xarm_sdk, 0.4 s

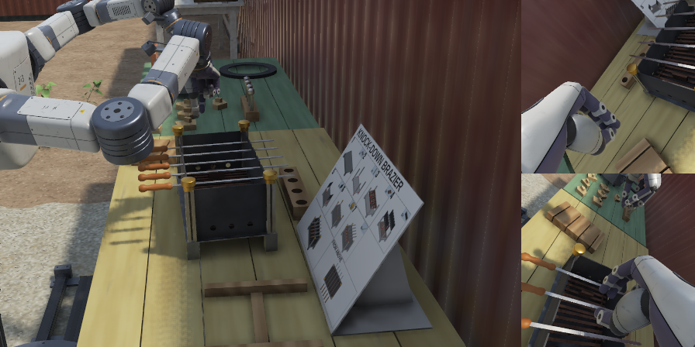R 519 8 280, 0 0 -100, 17 99 0, 21, tips 16 28 124, 24 65 125, 7 65 125, -10 40 66, -22 39 59. L 520 301 293, 0 0 -100, -91 42 0, 0, tips 14 -43 122, 23 -49 125, 4 -50 125, -10 -42 60, -21 -40 55. Base. Camera 501 -1454 732, 11 91 -39, 99 -12 -2
right.set_servo_cartesian([519.1, 8.4, 279.7, 179.8, -0.1, 170.3])
right.set_gripper_position(190)
right.move_thumb(15.5, 28.4, 124.0)
right.move_index(23.6, 64.8, 125.2)
right.move_middle(6.6, 64.9, 125.3)
right.move_ring(-10.2, 40.0, 66.0)
right.move_little(-21.6, 39.4, 59.0)
left.set_servo_cartesian([520.1, 301.1, 293.2, -179.8, -0.1, -115.0])
left.set_gripper_position(0)
left.move_thumb(13.5, -42.9, 121.7)
left.move_index(23.3, -49.3, 125.4)
left.move_middle(4.5, -50.1, 125.2)
left.move_ring(-9.8, -41.6, 60.2)
left.move_little(-21.5, -40.2, 54.7)
base.move(0.0, 0.0, 0.0)

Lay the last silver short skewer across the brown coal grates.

right.set_servo_cartesian([515.4, -6.1, 302.5, 179.9, -0.1, 168.3])
right.set_gripper_position(189)
right.move_thumb(15.5, 28.5, 124.0)
right.move_index(23.5, 65.1, 125.1)
right.move_ring(-10.2, 39.8, 66.0)
right.move_little(-21.5, 39.0, 59.4)
left.set_servo_cartesian([520.3, 301.5, 293.1, -179.8, -0.1, -114.9])
left.move_thumb(13.5, -43.8, 121.5)
left.move_index(23.4, -48.8, 124.6)
left.move_middle(4.6, -48.3, 124.2)
left.move_little(-20.6, -40.3, 54.0)
base.move(0.0, 0.1, 0.0)
